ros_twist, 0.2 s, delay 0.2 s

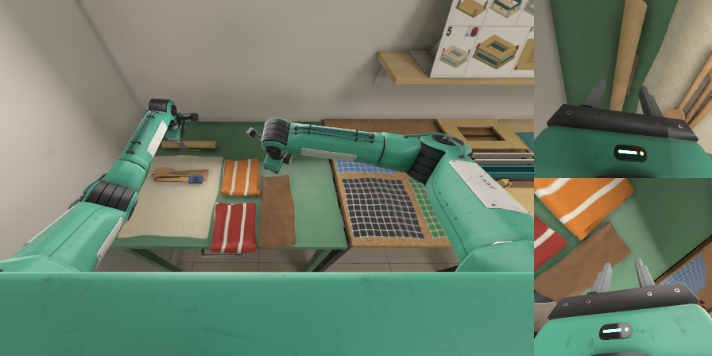R 582 -41 933, 30 -8 -95, 86 -40 31, 44. L 792 368 850, 27 0 -96, -96 0 -27, 62. Base. Head 0 55. Camera 128 0 1505, 57 0 -82, 0 -100 0

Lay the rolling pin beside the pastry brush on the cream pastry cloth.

right_twist: {linear: {x: 0.000, y: 0.000, z: 0.000}, angular: {x: 0.00, y: 0.00, z: 0.00}}
right_gripper: {position: 0.044}
left_twist: {linear: {x: 0.002, y: -0.091, z: -0.002}, angular: {x: -0.01, y: 0.00, z: -0.05}}
left_gripper: {position: 0.062}
cmd_vel: {linear: {x: 0.018, y: 0.041}, angular: {z: 0.06}}
head: {pan: 0.00, tilt: 0.00}
